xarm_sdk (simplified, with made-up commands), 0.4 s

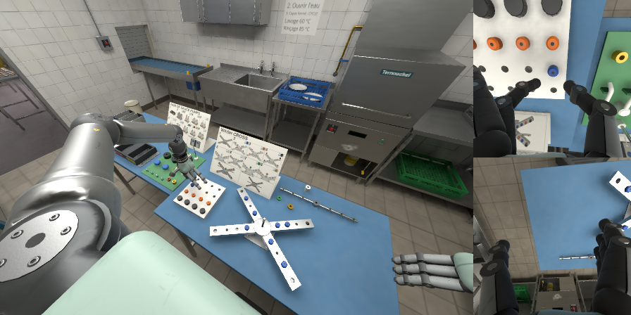R 397 -322 336, 0 0 -100, 0 100 0, 126, tips 0 -75 145, 23 74 147, 0 74 147, -23 74 147. L 483 556 83, 0 -7 -100, 7 99 -7, 33, tips 0 26 145, 23 -100 131, 0 -25 147, -23 -103 129. Base. Head 30 43. Camera 127 43 786, 63 37 -69, 50 -86 0
right.set_servo_cartesian([397.2, -321.7, 335.6, -179.8, -0.2, -179.9])
right.set_gripper_position(850)
right.move_thumb(0.0, -75.3, 145.1)
right.move_index(23.0, 73.7, 146.7)
right.move_middle(0.0, 73.7, 146.7)
right.move_ring(-23.0, 73.7, 146.7)
left.set_servo_cartesian([482.6, 556.1, 83.3, -175.7, 0.5, 175.9])
left.set_gripper_position(225)
left.move_thumb(0.0, 26.3, 145.0)
left.move_index(23.0, -100.4, 131.2)
left.move_middle(0.0, -24.7, 146.7)
left.move_ring(-23.0, -102.8, 128.9)
base.move(0.0, 0.0, 0.0)
head.move(30.3, 43.4)

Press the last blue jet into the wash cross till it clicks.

right.set_servo_cartesian([396.7, -321.7, 335.7, -179.8, -0.2, -179.9])
right.move_index(23.0, 73.6, 146.8)
right.move_middle(0.0, 73.6, 146.8)
right.move_ring(-23.0, 73.6, 146.8)
left.set_servo_cartesian([482.0, 554.1, 68.9, -175.8, 0.5, 175.9])
left.set_gripper_position(176)
left.move_thumb(0.0, 22.3, 144.0)
left.move_index(23.0, -101.4, 130.2)
left.move_middle(0.0, -18.7, 145.7)
left.move_ring(-23.0, -100.8, 129.9)
base.move(0.1, 0.0, 0.0)
